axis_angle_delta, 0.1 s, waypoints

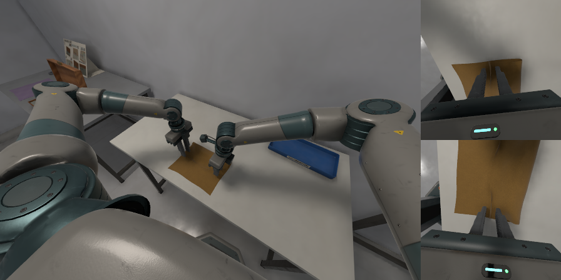R 432 155 882, 1 9 -100, 100 -10 0, 26. L 452 352 881, -2 -9 -100, 100 -10 -1, 26. Base. Head 27 49. Camera 125 39 1477, 58 30 -76, 46 -89 0

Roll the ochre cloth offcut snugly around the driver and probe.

right position: -2.2 0.0 2.0; rotation: -0.72 -0.70 0.04 0.5
left position: -1.3 0.4 2.0; rotation: -0.25 -0.96 0.10 0.7
base: 0.0 -0.1 0.0
head: -0.2 0.0
